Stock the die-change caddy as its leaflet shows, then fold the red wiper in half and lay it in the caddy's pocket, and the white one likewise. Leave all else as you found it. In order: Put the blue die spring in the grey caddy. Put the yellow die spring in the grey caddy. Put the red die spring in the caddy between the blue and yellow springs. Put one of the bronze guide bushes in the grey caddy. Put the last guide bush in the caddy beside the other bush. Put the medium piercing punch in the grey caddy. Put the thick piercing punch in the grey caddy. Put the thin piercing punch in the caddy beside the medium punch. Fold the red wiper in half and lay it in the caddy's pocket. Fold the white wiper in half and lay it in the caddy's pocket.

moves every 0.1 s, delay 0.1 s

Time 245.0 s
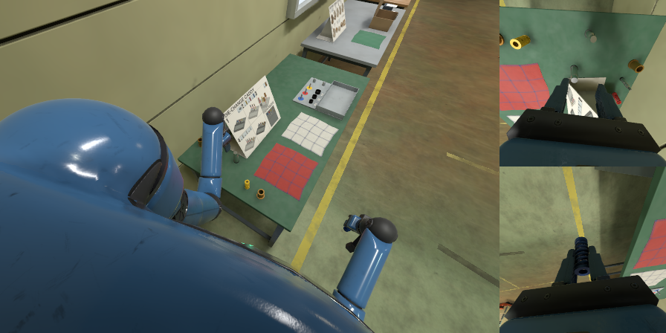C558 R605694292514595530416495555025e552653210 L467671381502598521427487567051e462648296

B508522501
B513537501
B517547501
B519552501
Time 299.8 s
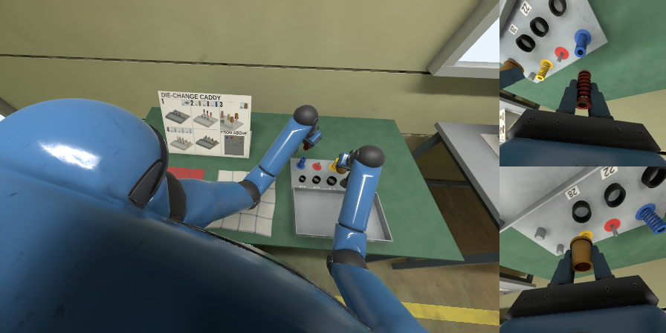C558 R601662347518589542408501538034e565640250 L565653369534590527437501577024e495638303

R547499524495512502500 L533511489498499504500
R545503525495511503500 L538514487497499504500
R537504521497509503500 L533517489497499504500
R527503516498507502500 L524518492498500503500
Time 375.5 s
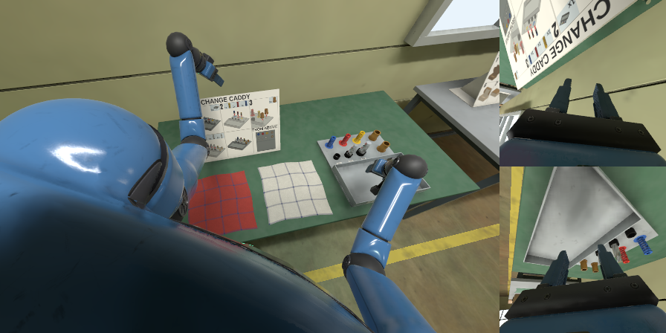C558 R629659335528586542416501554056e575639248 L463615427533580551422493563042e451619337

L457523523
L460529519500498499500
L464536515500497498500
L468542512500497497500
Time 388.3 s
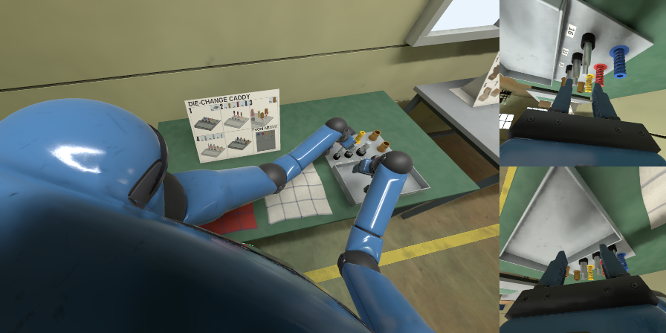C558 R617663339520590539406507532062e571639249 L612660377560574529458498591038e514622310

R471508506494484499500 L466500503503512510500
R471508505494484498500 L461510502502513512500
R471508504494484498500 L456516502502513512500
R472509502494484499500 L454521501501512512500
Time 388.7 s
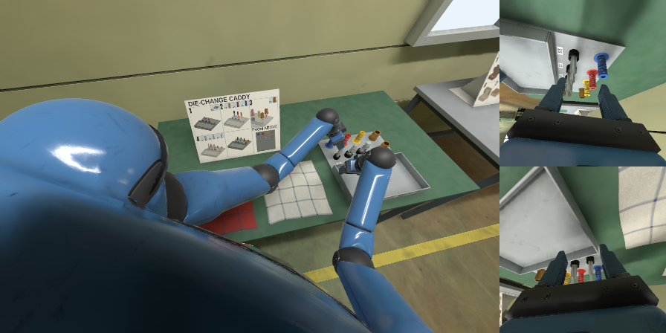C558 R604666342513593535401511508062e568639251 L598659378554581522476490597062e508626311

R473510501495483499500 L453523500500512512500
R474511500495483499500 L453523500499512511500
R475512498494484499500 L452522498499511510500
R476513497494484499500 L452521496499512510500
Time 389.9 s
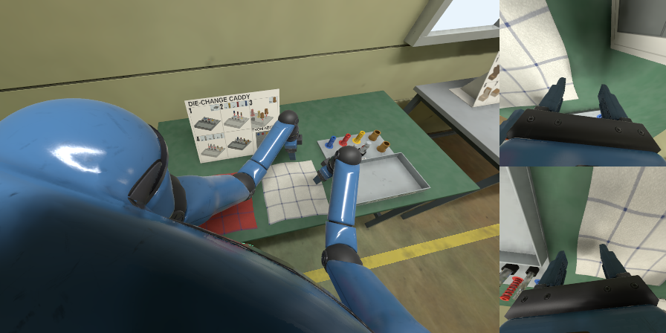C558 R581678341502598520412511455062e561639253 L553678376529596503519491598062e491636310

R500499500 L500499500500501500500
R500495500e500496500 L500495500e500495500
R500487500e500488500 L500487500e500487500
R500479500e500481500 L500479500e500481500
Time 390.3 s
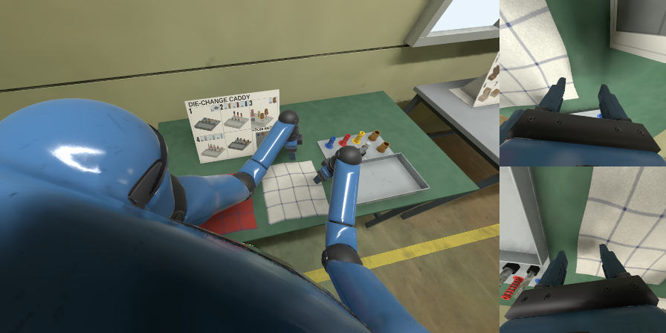C558 R581678341501598520411511455062e561640253 L554678376529596503520491598062e491637310

R500474499e500479500 L500474500e500479500
R500476499e500479500 L500476499e500479500
R500478500e500479500 L500478499e500479500
R500479500e500479500 L500480500e500479500
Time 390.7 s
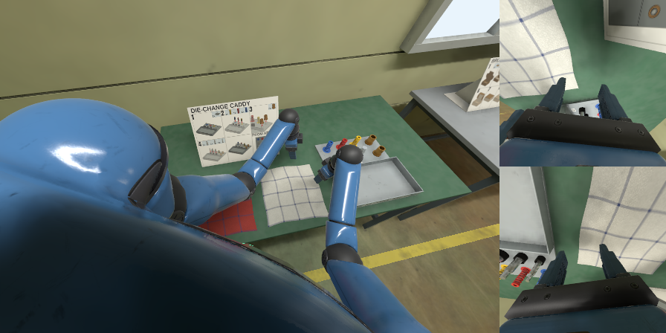C558 R581676341502598521411511455062e562640254 L554676376529596503520491598062e491637310

R500480500e500480500 L500480500e500479500
R500484500e500480499 L500483500e500480499
R500491500e500486498 L500491500e499486499
hold
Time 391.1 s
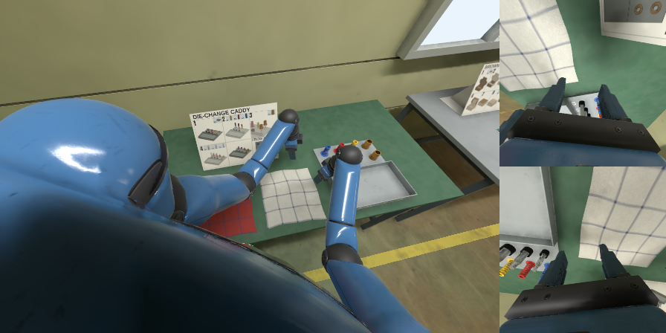C558 R581677341501598521411511455062e561640253 L554677376529596503520491598062e491637310

hold
L500499500
hold
hold
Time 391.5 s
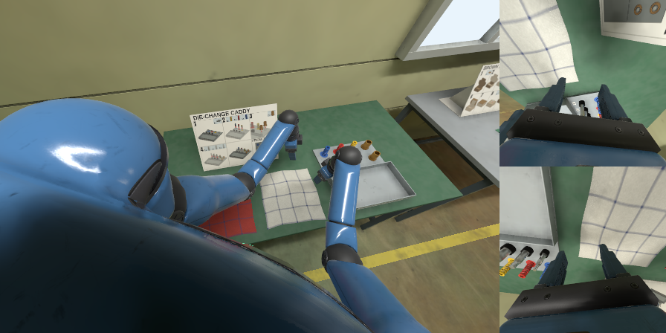C558 R581678341501598520411511455062e561639253 L554678376529596503520491598062e491636310

B499499504
B497495512
B495490524
B492485535
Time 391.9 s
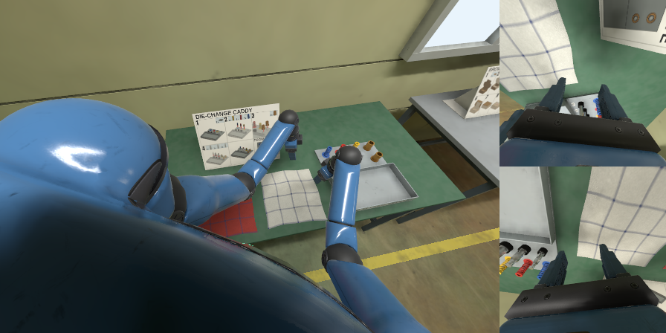C558 R581678340502598520411511455062e562639253 L554678376529596503520491598062e492636310

R500499498 B490480545
B489476554
B488473562
B486471568
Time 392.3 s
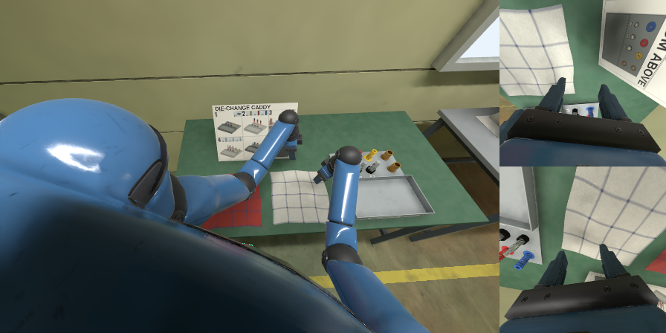C558 R581678341502598520411511455062e562639253 L554678376529596503520491598062e493636311

B485469572
B485468576
B485467578
B485467577
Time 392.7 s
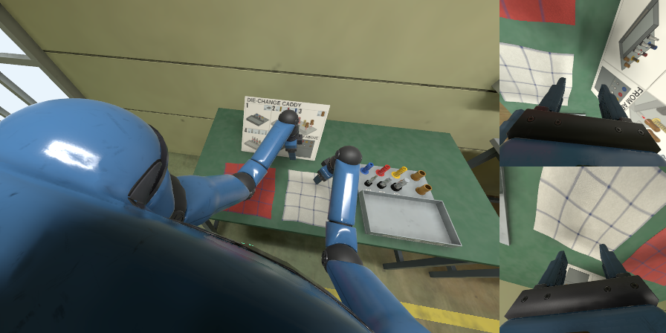C558 R581678341502598520411511455062e562639253 L554678376529596503520491598062e493636312

B485468575
B486469572
B487471567
B488475560
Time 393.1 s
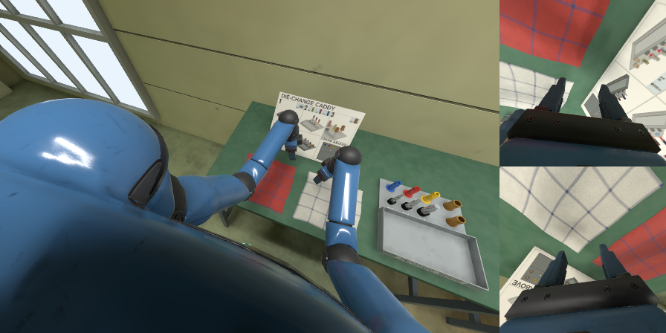C558 R581678341502598520411511455062e562639253 L554678376529596503520491598062e493636312

B489479552
B491482542
B493486532
B495491522
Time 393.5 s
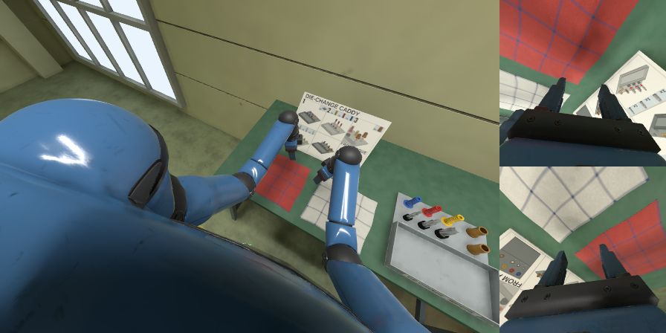C558 R581678341502598520411511455062e562639254 L554678376529596503520491598062e492636311

B498496511
hold
hold
hold
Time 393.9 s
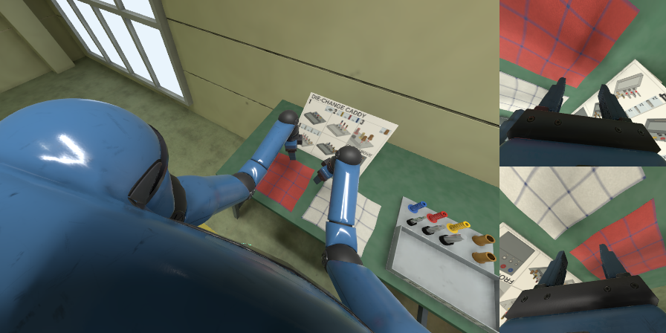C558 R581678341502598521411511455062e561639254 L554678376529596503520491598062e491636310

hold
hold
R493503500498496500500 L489503498500503503500
R486508502496491499500 L477508497500507505500
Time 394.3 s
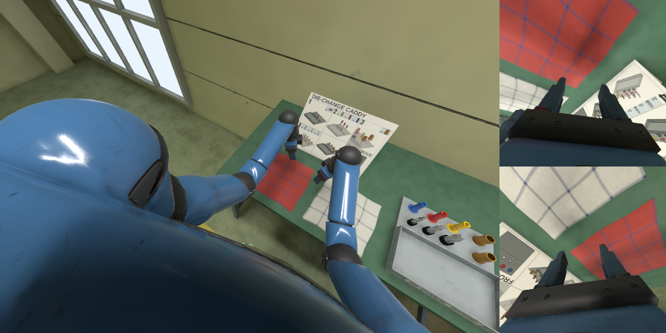C558 R581678341501598520412511454062e561639253 L553678376528596503521491597062e491636310

R480512505495487499500 L467513497501510508500
R477515506494484499500 L460516498501512510500
R476515505493483499500 L458516497501513510500
R476514504493484499500 L458515496501512510500
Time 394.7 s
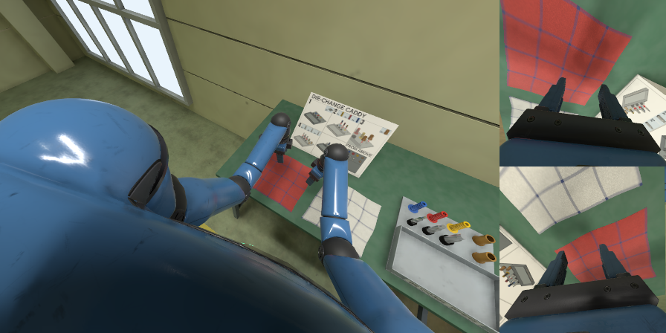C558 R572684343499599512423507436062e559637257 L538684375517599500537493593062e487639308

R479513504494484499500 L462514496501512510500
R482513503494485499500 L467514497500512510500
R485514503496488499500 L475515498500508507500
R489516502497492499500 L483516499500504504500
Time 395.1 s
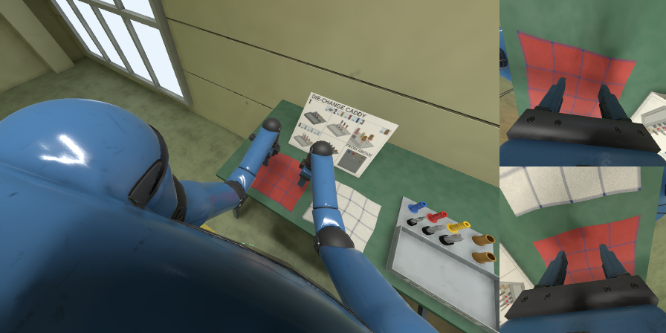C558 R563690345499600502440501420062e556633264 L523691374503600500553499585062e482642305

R492518502 L490517499500502502500
R496519501 L495518499
R498512500 L498512499
hold
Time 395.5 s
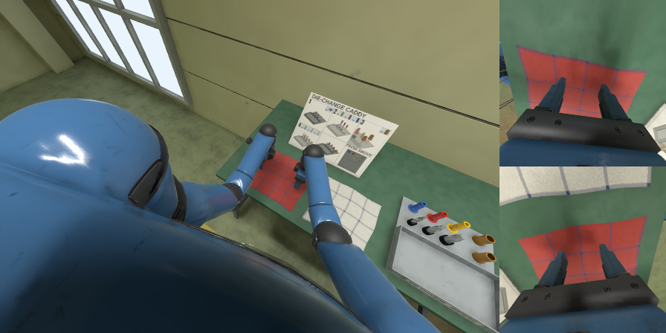C558 R560698345500600500444500417062e554631266 L518698373500600500556500583062e480643303

R500500500 L500499500501500500500
hold
hold
hold
hold
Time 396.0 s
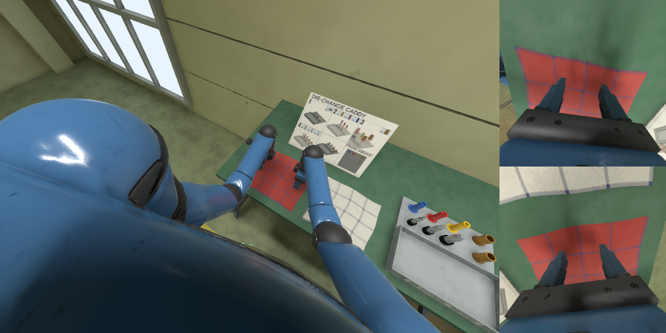C558 R560698345500600500444500417062e554631266 L518698373500600500556500583062e480643303

L501499500
R501500500
L501500500
hold
R500499500
hold
R500505500 L500505500
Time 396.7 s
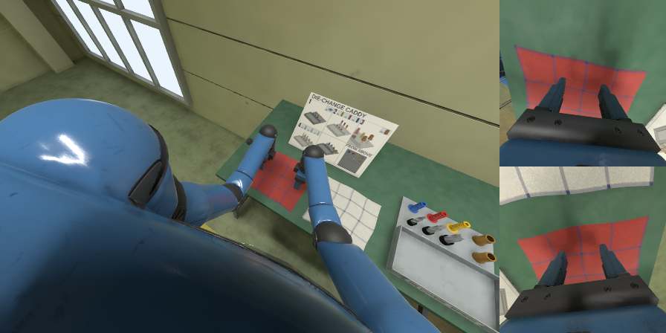C558 R560698345500600500444500417062e554631266 L519698373500600500556500583062e480643303

R501516499 L502516500
R502522499 L502522499
R502521499 L502520499500501500500
R501516500 L501516500
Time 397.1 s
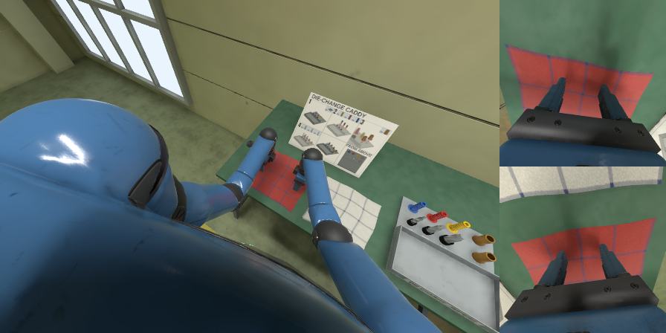C558 R561704345500600500444500417062e555630267 L519704373500600500556500583062e481643303

R500511500 L500511500500500500500
R500506500500500500489 L500507500500500500489
R500503499 L500503500
R500503499500500500490 L500503500500500500490
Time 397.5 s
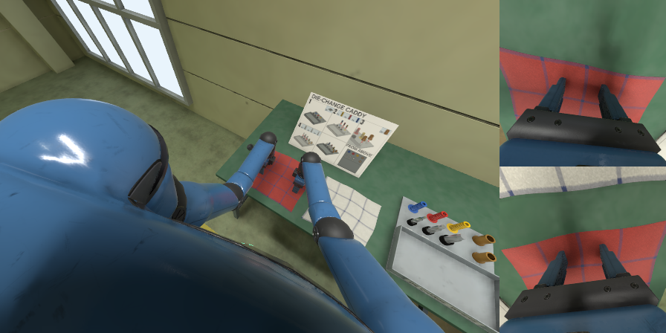C558 R561709345500600500444500417062e555628269 L520710373500600500556500583062e481643304

R500503500500500500490
R501503500500500500490
R501503500500500500490 L500503500500500500490
R500503500500500500490 L500503500500500500490
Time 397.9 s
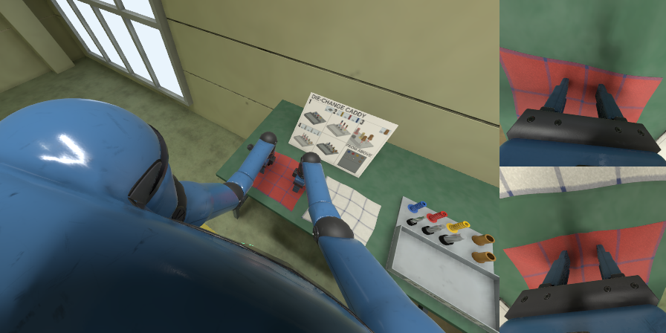C558 R561710346500600500444500417052e555628270 L520710374500600500556500583052e481643305

R500503500500500500490 L500503500500500500490
R500503500500500500490
R500503500500500500490 L500503500500500500490
R500502500 L500502500500500500490
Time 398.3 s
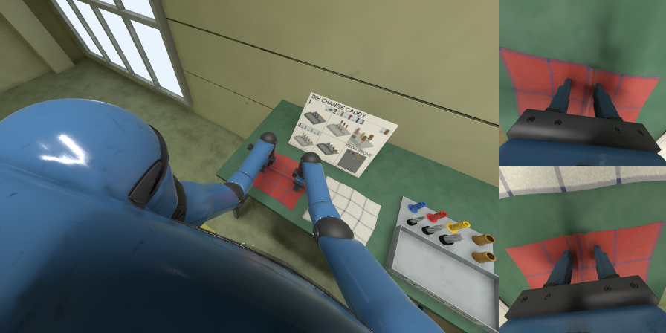C558 R561709346500600500444500417042e555628270 L520710374500600500556500583043e481643305

R501502500500500500490 L500502500500500500490
R501501500500500500490 L500501500500500500490
R501500500500500500490
R500500500500500500490 L500500500500500500490
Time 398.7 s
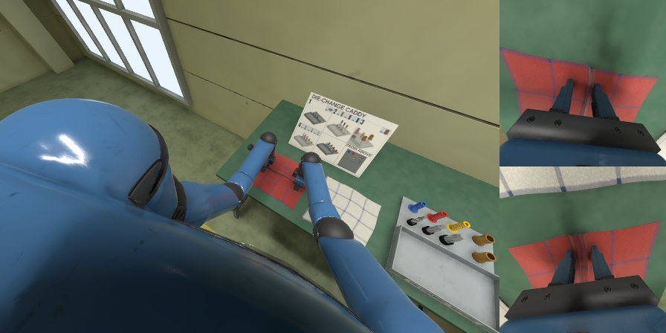C558 R561709346500600500444500417033e555628269 L520709374500600500556500583033e481643304

L499500500500500500490
R500500500500500500490 L499500500500500500490
R500500500500500500490 L500500500500500500490
R500500500500500500494 L500500500500500500490
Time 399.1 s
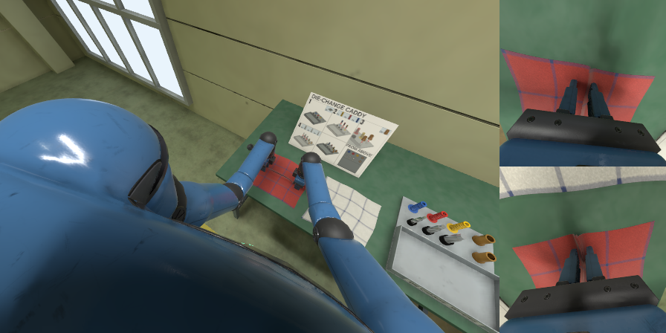C558 R561709345500600500444500417013e555628269 L520709373500600500556500583023e481643304

R500500500500500500494
R500500500500500500495 L500501500500500500493
L500501500500500500493
hold
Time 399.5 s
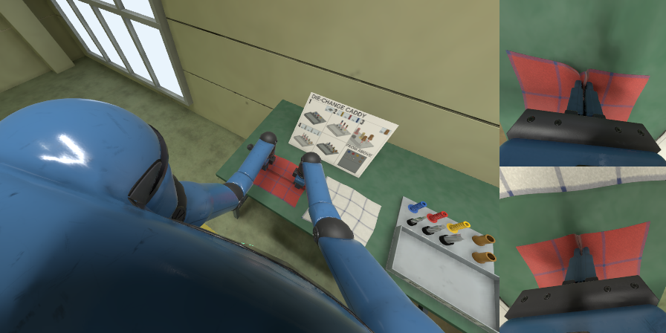C558 R561709345500600500444500417003e555628269 L520709373500600500556500583006e481643304

L500501500
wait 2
R500489500 L500490500
R500478500 L500478500
R500474500 L500474500500500500495
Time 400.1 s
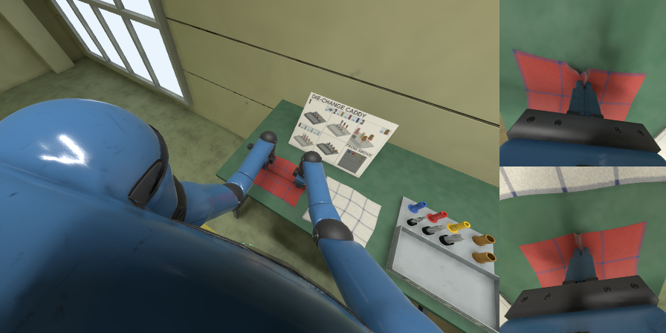C558 R561706345500600500444500417003e555629268 L520706373500600500556500583004e481643303

R500477499 L500476500
R500486499 L500485500
hold
hold
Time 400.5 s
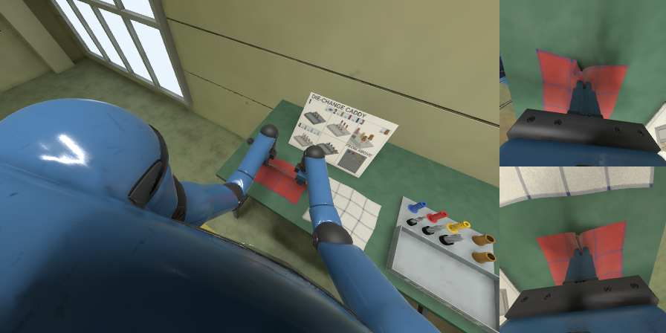C558 R561698345500600500444500417003e555631266 L520698373500600500556500583003e481643304

hold
hold
hold
R500485500504500497500 L500485500504500497500
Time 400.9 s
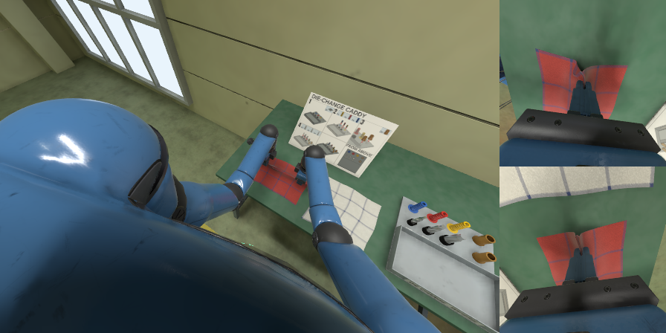C558 R561699345500600500444500417003e555631266 L520698373500600500556500583003e481643303

R500470500508500494500 L500470500508500495500
R500459499510500493500 L499459499511500493500
R500453498512500492500 L499453498512500492500
R501450498514500491500 L501450498513500491500
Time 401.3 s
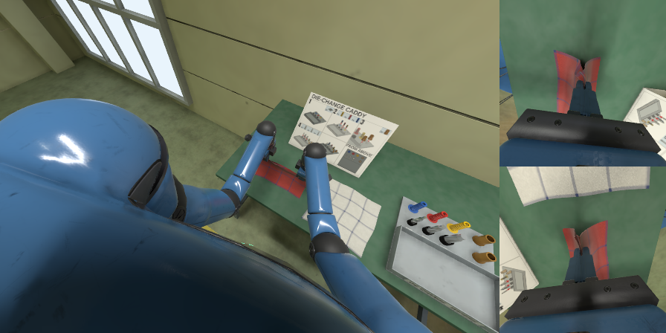C558 R561685345508599513445515418003e553636260 L520685373509599513556485582003e478646299

R505451497514500490500 L505451498514500491500
R514454493513500490500 L514455494514500491500
R524460488512501491500 L524461488512500492500
R534473482507501495500 L534472482508500495500
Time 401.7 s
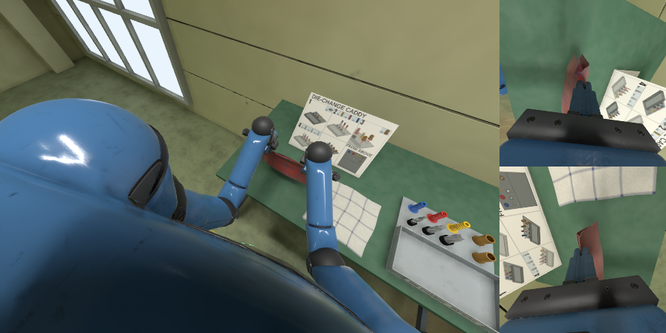C558 R565664343522592532449539423003e551641252 L524664371522592532552461576002e476648292

R542485477502500498500 L542484477503500498500
R546494475 L546494475
R547499475 L547500475
R547502475500500500500 L546501475
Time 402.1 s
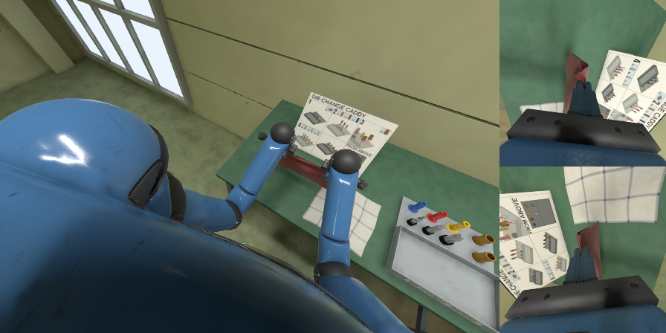C558 R583658333524590536450543425003e556645245 L542658361524590537551456574002e480648290

R546501475 L545500474
R545501474 L545500474
R546500474 L546501475
R546501474 L546501475
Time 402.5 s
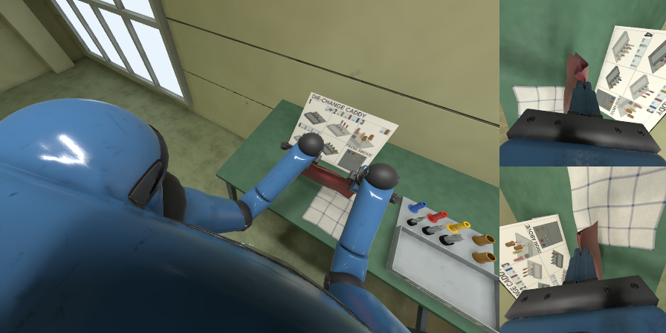C558 R603659322524590536450543425003e562647238 L562659350524590537551456574002e490646288

R546501475 L546501475
R546501475 L546501475
R546501475 L546501475
R546500475 L545500474
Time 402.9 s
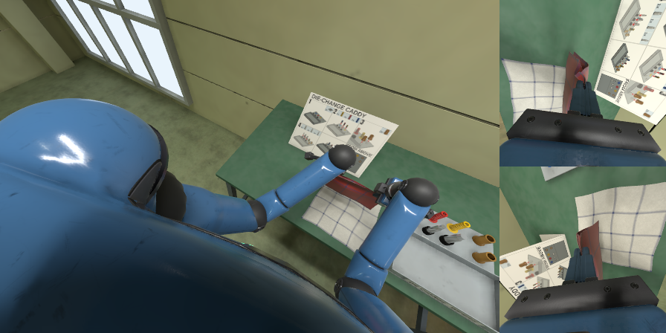C558 R623659310524590536450543425003e568647234 L582659338524590536551456574002e501641287

R544500476 L544500475
R537501479 L537500479
R528500485 L527500485
R514499492 L514500492
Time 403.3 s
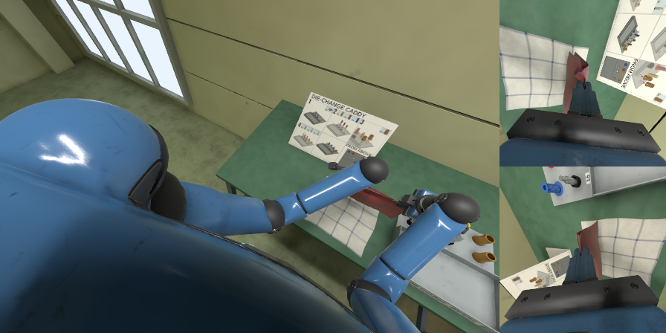C558 R641660301524590536450543425003e575646232 L600660329524590537551456574002e513634284

R503499498 L503500498500499499500
hold
hold
hold
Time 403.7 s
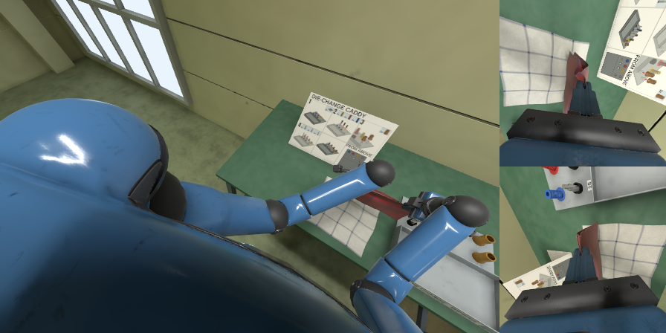C558 R644659299524590536450544425003e578645231 L602660327524590537550456575002e515633283

hold
hold
R500501499
hold
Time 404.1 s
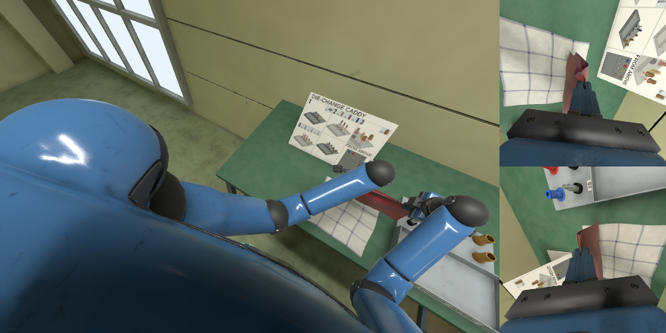C558 R643660300524590536450544425003e577645231 L602660327524590537550456575002e515633284

hold
R500499500
L500499500
hold
B500497500
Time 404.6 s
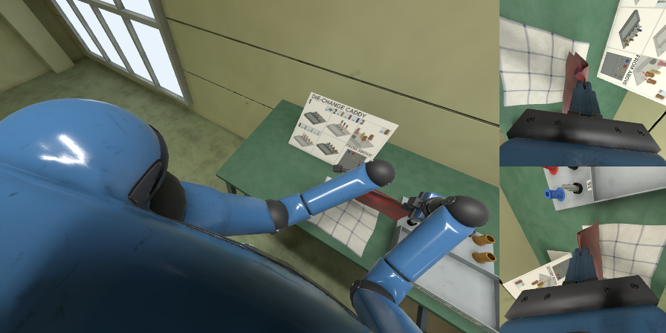C558 R644660299524590536450544425003e577645231 L602660327524590537550456575002e515633284

B500490500
B500482500
B500475499
B499468499
